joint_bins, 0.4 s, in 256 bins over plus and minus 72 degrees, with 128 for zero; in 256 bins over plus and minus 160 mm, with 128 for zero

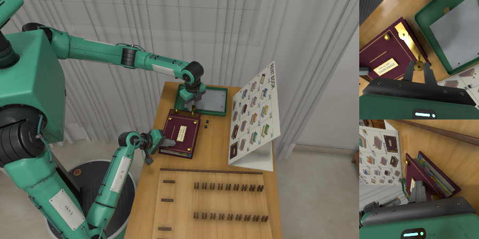R joints 12 30 -48 125 -12 -70 -40, 524 -110 64, 82 12 -57, -56 -9 -82, 0. L joints 60 11 -58 77 53 -104 165, 657 32 114, 2 -1 -100, 92 38 1, 25. Torso joints 673. Base. Camera 436 -737 1014, 12 61 -78, 97 -23 -3

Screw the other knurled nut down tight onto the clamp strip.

128 128 128 128 128 128 128 0 126 128 127 126 126 131 127 0 128 128 128 128
